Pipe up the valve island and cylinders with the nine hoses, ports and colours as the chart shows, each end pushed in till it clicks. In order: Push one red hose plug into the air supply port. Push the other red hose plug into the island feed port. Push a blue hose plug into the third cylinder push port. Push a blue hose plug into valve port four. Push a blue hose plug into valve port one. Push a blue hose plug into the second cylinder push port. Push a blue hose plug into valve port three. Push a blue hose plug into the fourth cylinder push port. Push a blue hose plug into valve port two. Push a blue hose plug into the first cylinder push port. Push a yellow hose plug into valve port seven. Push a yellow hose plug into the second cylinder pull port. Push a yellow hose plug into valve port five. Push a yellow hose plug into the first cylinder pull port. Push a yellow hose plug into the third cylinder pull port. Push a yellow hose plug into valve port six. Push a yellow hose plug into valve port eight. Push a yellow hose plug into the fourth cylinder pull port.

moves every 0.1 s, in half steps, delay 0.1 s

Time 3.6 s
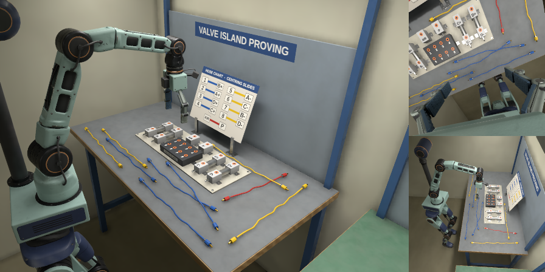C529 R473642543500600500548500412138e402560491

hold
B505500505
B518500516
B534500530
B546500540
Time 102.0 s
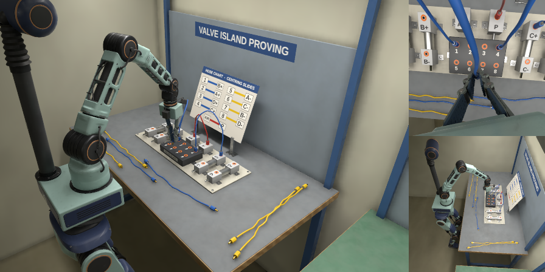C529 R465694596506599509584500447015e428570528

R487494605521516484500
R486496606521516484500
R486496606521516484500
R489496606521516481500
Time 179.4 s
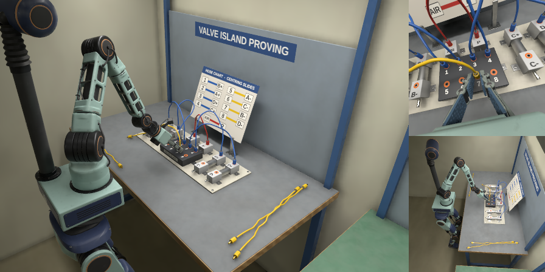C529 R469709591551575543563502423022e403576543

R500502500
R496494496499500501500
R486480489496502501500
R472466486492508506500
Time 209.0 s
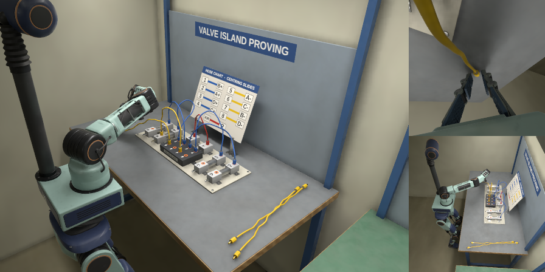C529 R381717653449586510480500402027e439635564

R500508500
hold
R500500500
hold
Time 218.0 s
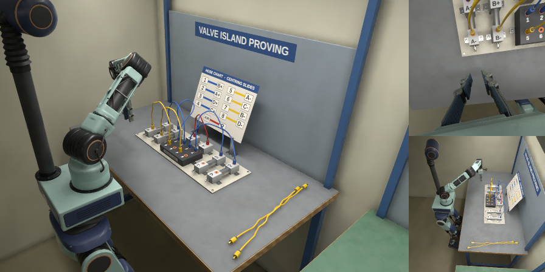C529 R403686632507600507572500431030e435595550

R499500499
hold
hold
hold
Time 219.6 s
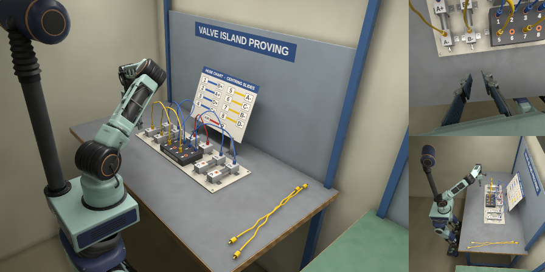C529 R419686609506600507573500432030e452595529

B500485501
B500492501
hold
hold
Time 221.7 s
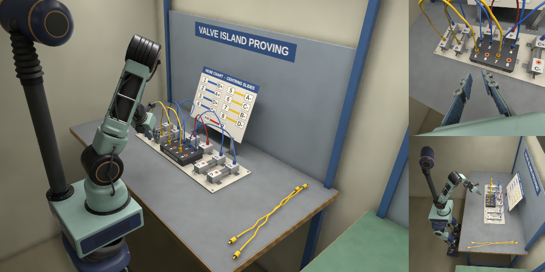C529 R444686577517581557596500471030e455564484

R561504420497490500500e499482424
R563504419492496500500e478478431
R565502416487500502500
R565502418483502503500
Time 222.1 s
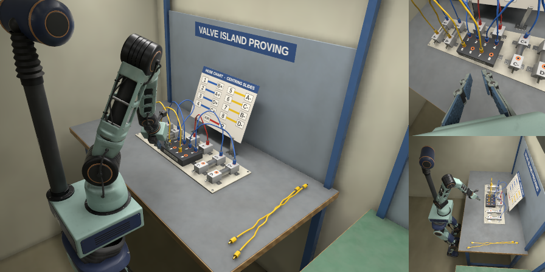C529 R457687558513581557598500478030e455560466

R564502420479502505500
R564500420479504505500
R564496420477506506500
R567498417475508506500
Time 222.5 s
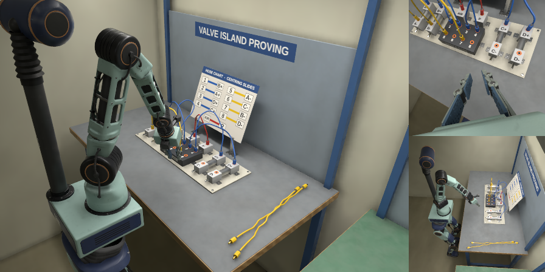C529 R471688540510589545597501477030e440555462

R565500416472508506500
R567502414470508505500
R568502416469510506500
R568502418468510508500
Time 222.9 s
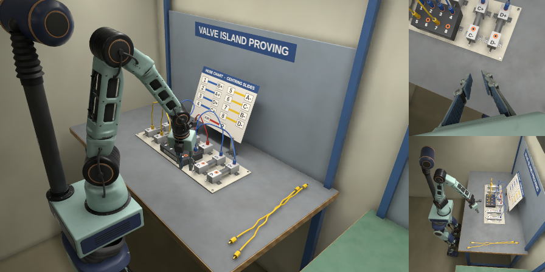C529 R485688521507596526596501472030e438554463

R571504418466510509500
R568506418468510510500
R568506418468512510500
R568506421468512510500
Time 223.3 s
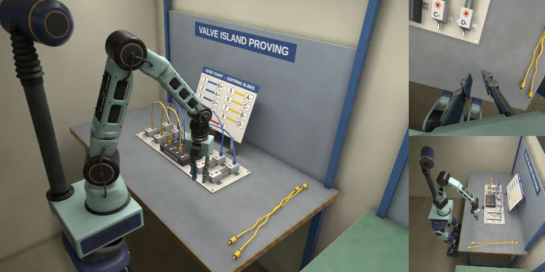C529 R499690502500600503593501464030e448557465

R568508421468510510500
R570510420468508513500
R567512423468510513500
R565516421468510513500
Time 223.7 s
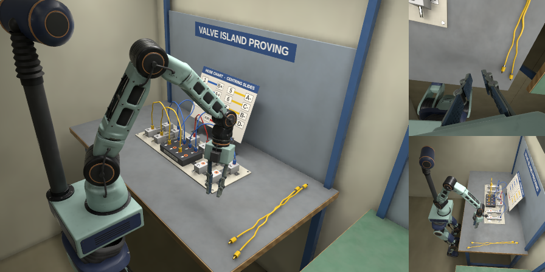C529 R514691483489597479590501457030e463564468

R564518423469508515500
R564520423469508515500
R558524426469510515500
R553532429471510516500
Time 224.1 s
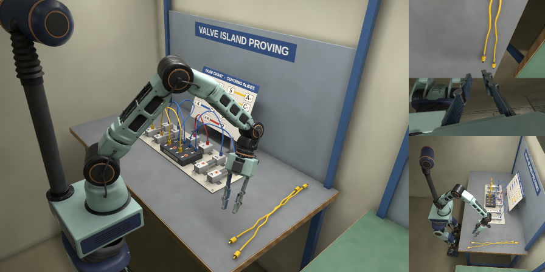C529 R527695465475588459586501449030e481577471

R543546439471508516500
R529556450472506517500
R511558469478504514500
R500554483483504509500
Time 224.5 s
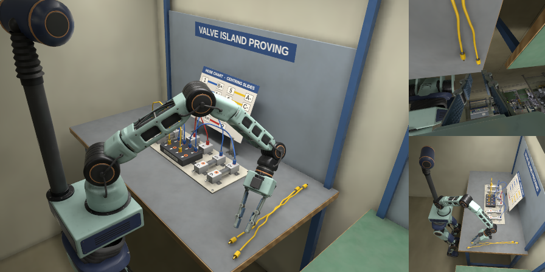C529 R536704451460572444582501442030e497598475

R496536493490502504500
R499522499494500503500
R500510500
hold
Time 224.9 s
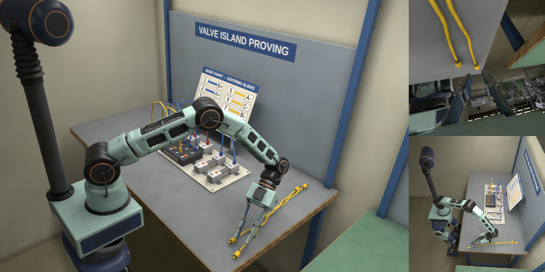C529 R536713448454564439580500440030e502610478

hold
R491522486500500500497
R485540472
R485542472
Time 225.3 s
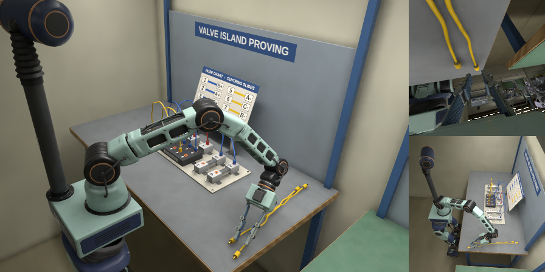C529 R535715447454564438580500441029e503611478

R490530482
R494518492
R499510496
hold
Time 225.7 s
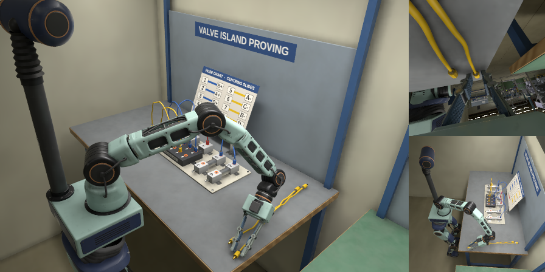C529 R533722443454564438580500441027e504614476

hold
R499502499500500500473
hold
hold
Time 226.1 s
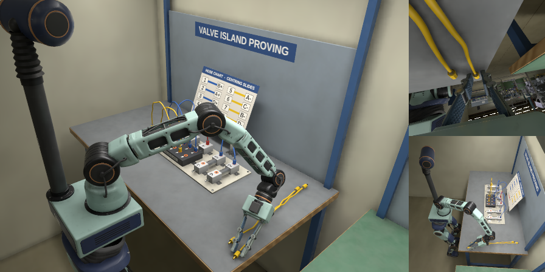C529 R533722442455564438580500441020e504614476

hold
hold
hold
R500490500503502497500
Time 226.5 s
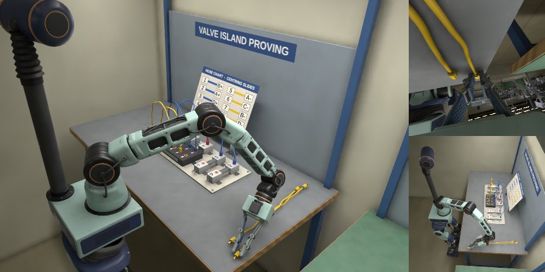C529 R533722442454564438580500441015e504614476

R499466499507502496500
R496440507514502491500
R489424526521504484500
R482428550524506481500e443394473
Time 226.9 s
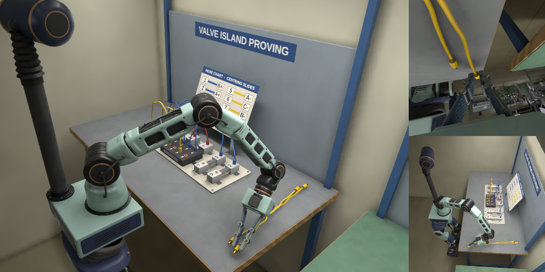C529 R532713444458571444580500440015e501605474

R474444572527506481500
R472462587527506481500
R470472594525506480500
R467476597525506480500
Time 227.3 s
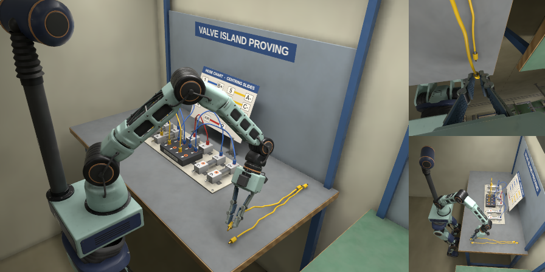C529 R527702460468586461577499437015e488583470

R466480598527506481500
R466482598528506480500
R466486598527506478500
R466488598525506480500
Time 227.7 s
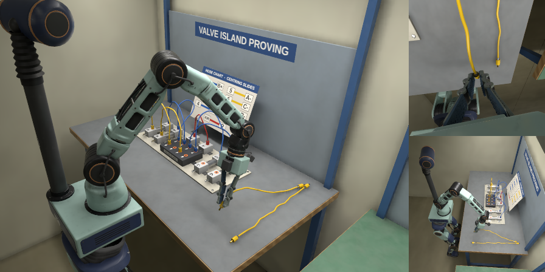C529 R519697482482596480575500433015e474571470

R466488595524506481500
R466490595522506480500
R463492598524504478500
R465492597524504478500
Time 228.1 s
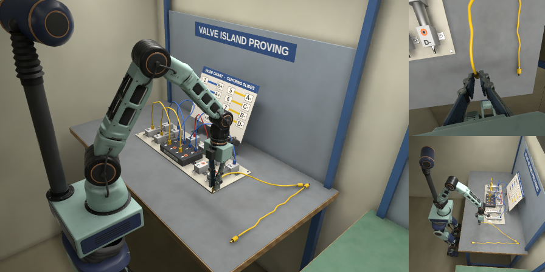C529 R512695503498600497572499430015e462564471

R466492595524506478500
R467494597524504478500
R467496597522504477500
R472496590521504478500
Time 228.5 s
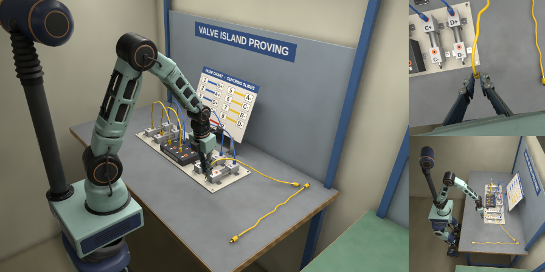C529 R504693525515598514569500428015e452560473

R474498575518504481500
R478498568517504483500
R482498561515504484500
R485500553513502487500
